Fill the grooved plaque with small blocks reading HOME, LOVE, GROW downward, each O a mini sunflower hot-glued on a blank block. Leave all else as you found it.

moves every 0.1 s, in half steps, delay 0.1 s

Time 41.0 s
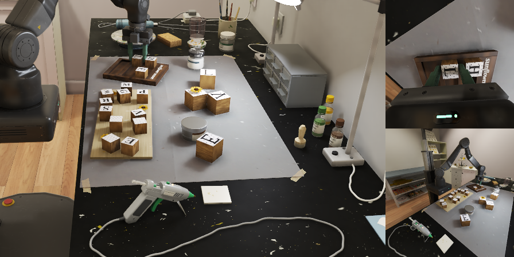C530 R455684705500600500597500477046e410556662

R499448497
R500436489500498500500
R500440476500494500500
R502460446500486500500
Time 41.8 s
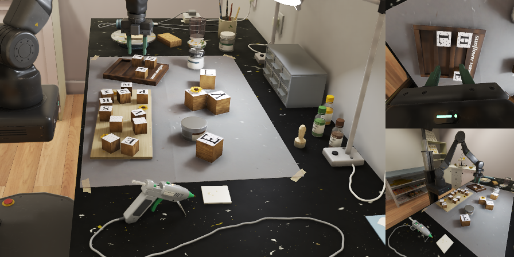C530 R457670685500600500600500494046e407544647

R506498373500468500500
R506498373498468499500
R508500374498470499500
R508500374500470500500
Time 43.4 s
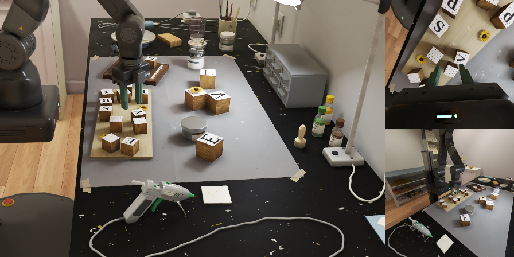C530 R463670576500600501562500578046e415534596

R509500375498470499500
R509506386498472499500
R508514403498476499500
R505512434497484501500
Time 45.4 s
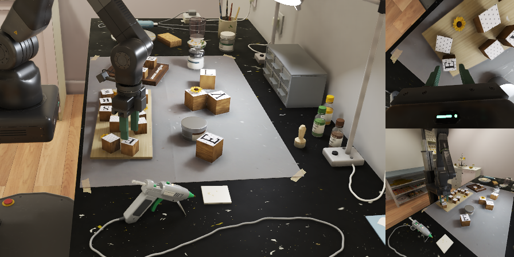C530 R465676544500600500538500592046e424540576

R497538501
R497526501
hold
R499502502
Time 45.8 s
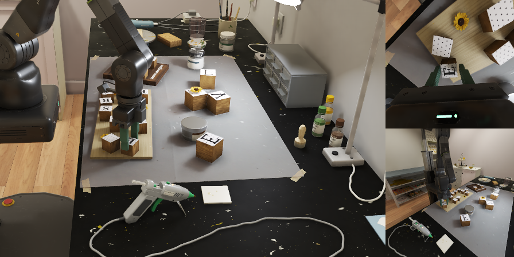C530 R465684544500600500538500592046e430545574

hold
R499498502500500500485
hold
hold
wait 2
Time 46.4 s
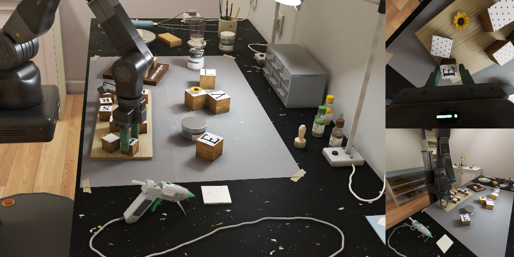C530 R465684544500600500538500592046e430545574

hold
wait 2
R498486499500500500490
R498470499
R497452501
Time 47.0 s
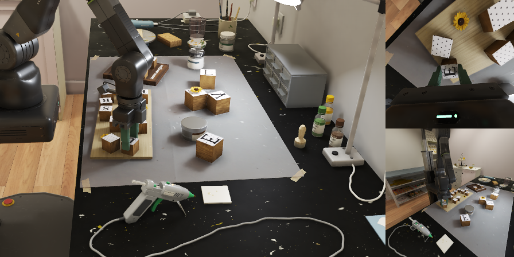C530 R465683544500600500538500592037e430544574

R498438504
R497432512500496500500
R494434524500492500500
R492456553500480500500
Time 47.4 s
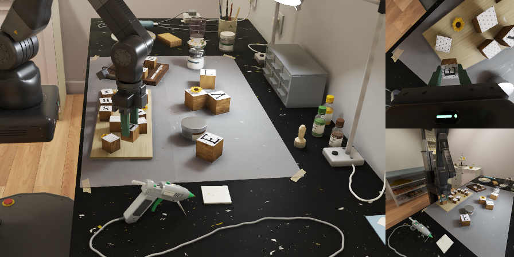C530 R465671545500600500537500593037e421538578

R489480585500468500500
R486494610500460500500
R483498622500456500500
R482498625502454501500
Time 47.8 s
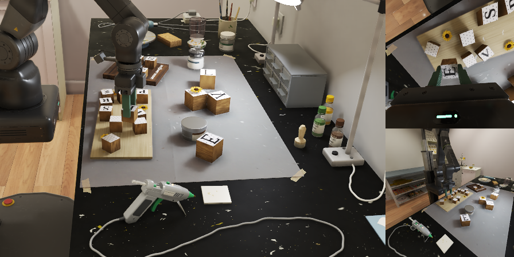C530 R463665561500600499517501599037e413533588

R483498626503454499500
R483500626503454499500
R482500625502454501500
R482500623502454501500
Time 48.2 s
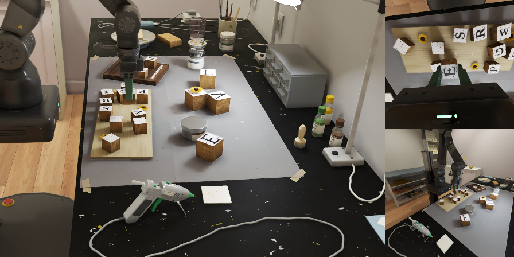C530 R459665589500600499482501598037e407531600

R484500624503452499500
R483500626503452499500
R483498626502454501500
R483498626502454501500
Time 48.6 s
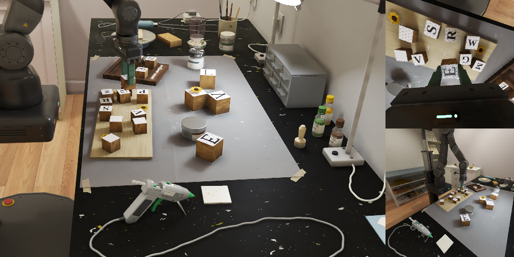C530 R456665616500600500449501586037e403530610

R485500627502454501500
R486500625502454501500
R486500625502452501500
R483500626502452501500
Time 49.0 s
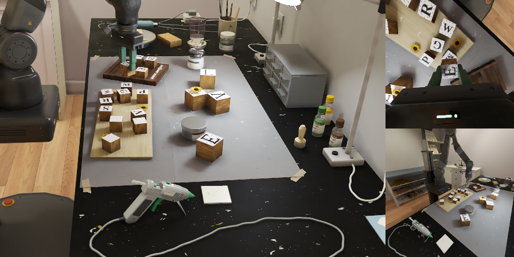C530 R452665643500600499423500563037e401532622

R484500624502454501500
R486502610502460501500
R490508592502466501500
R494524558503478499500
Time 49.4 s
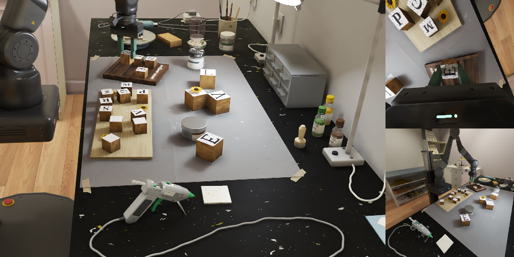C530 R449665669500600499406500534037e401536634

R497536527501490498500
R499530506
R500518500
R501508498
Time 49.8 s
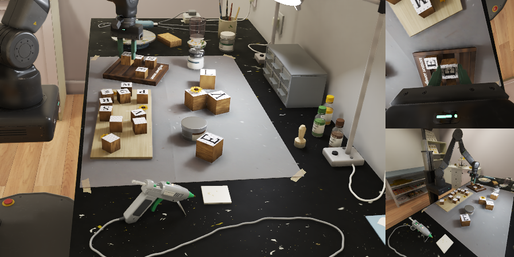C530 R448671677500600500403500524037e403540642

hold
hold
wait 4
R498498495
hold
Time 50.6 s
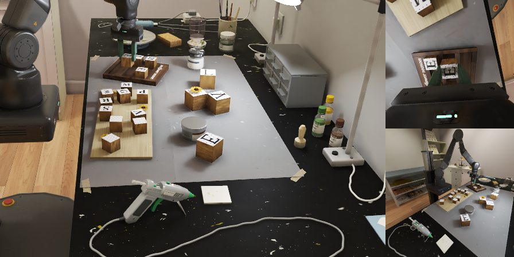C530 R448672677500600500403500524037e404540643

R500498496
hold
hold
R500510500
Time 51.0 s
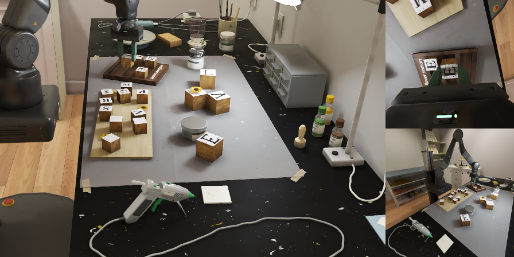C530 R448672677500600500403500524037e404540642

R502522501501500503500
R502532501504500511500
R501532498504500519500
R501526498504500519500
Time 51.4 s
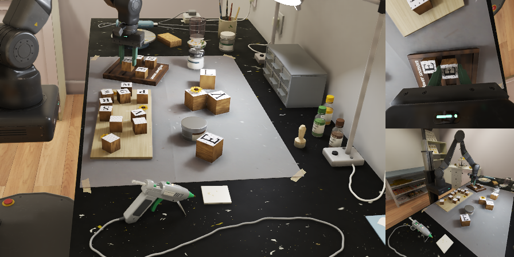C530 R449678677495600501403495524037e407543645

R501518498505500513500
R504510495
R505504493498500499500
R501504494496500485500
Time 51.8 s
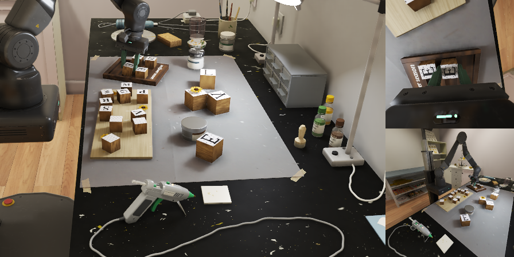C530 R450682677487599504404486523037e413546647

R496508494494500473500
R491508496496500479500
R493506497
R497504497
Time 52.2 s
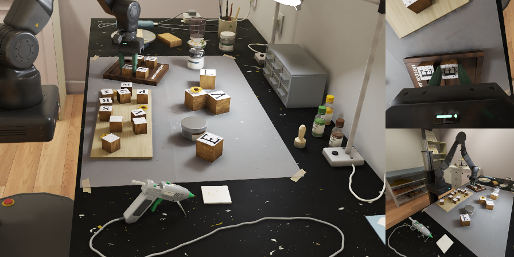C530 R449683676501600500403501523037e409546648

R497502497499500502510
R497500497499500502509
R497500497
hold
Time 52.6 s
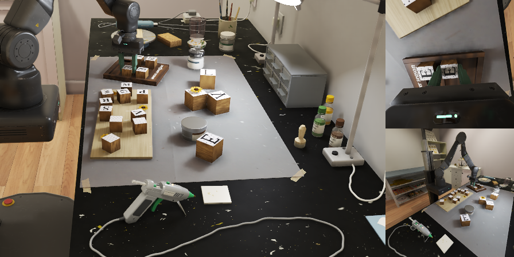C530 R449684676500600500403500523037e409546649

hold
hold
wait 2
R499474497
R500448496500502500500
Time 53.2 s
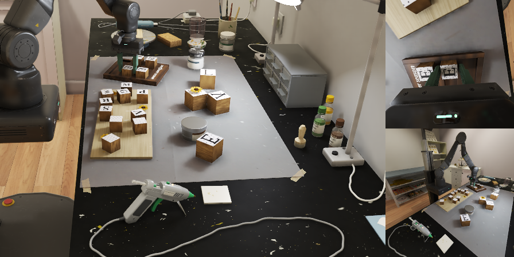C530 R449684676500600500403500523046e409546649

R502436490501506498500
R503440479500516500500
R508460451500538500500
R515482421500560500500
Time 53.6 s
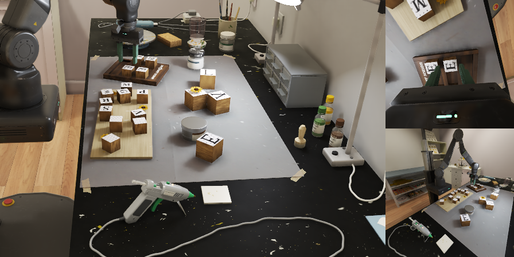C530 R449672674500600500404500529046e404540641

R521496398500578500500
R525500384500588500500
R525498380500592500500
R523498379500592500500
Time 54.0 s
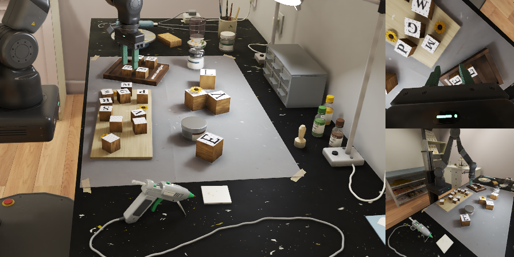C530 R453670654500600500434500575046e406536630

R523500379498592499500
R525500380498592499500
R525500380498592499500
R523500379500592500500
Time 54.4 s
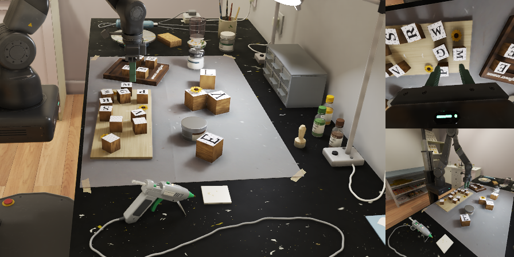C530 R459670628500600501498499600046e409534618

R525498380500592500500
R526500382497590501500
R521508393497582501500
R518514410498570499500
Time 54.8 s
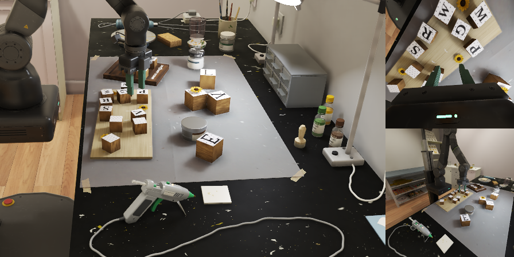C530 R464670602500600501563499578046e414534606

R513512440498546499500
R507508468498524499500
R501502487
hold
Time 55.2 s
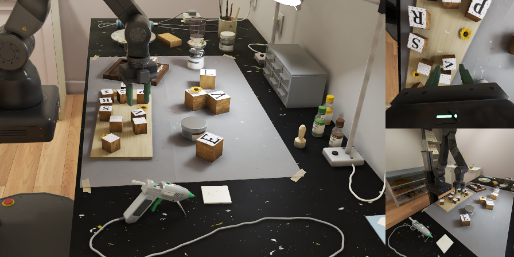C530 R467672588500600501587500550046e419536600

R499498502500500500500
R499500502
hold
hold
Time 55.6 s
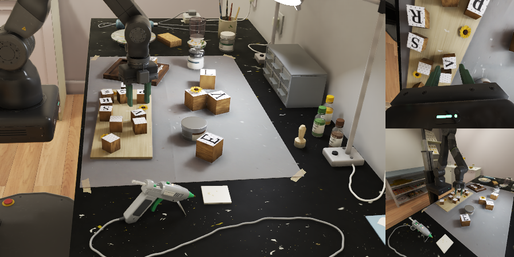C530 R467673587500600500587500549046e419536600

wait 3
R499498502
hold
R497500501
R497500501
hold
R498500499
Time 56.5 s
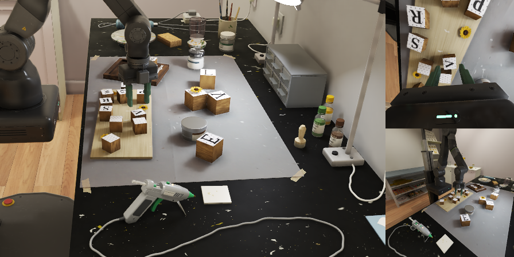C530 R467673588500600500587500549046e419536600

R498512499
R498526499500498500500
R497538501
R497544501
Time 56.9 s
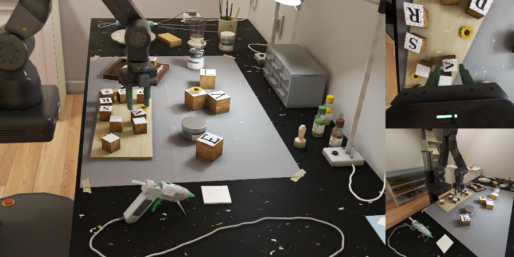C530 R467677588500600500587500550046e422537600

R498538499
R498526499
R498512499
hold
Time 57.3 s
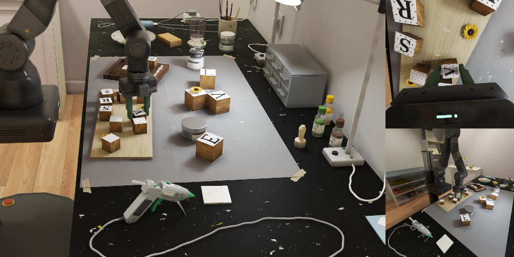C530 R467684588500600500587500550046e429541601

hold
R500498500500500500485
hold
hold
R497498501
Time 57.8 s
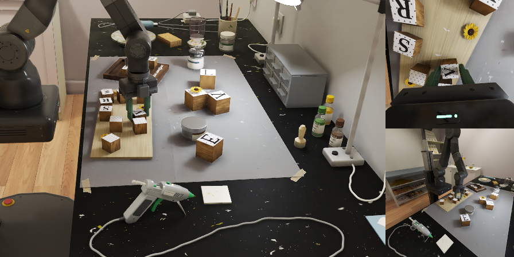C530 R467684588500600500587500550046e430542601

hold
hold
hold
R498500499498500499490
hold
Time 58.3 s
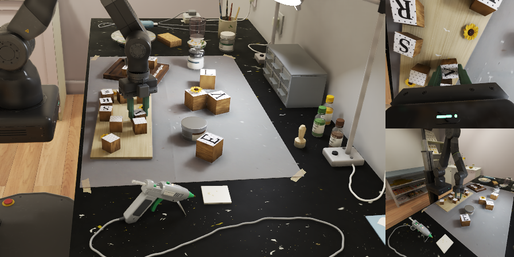C530 R467684588500600500587500550037e430542601

hold
R500486500
R500470500
R497452501
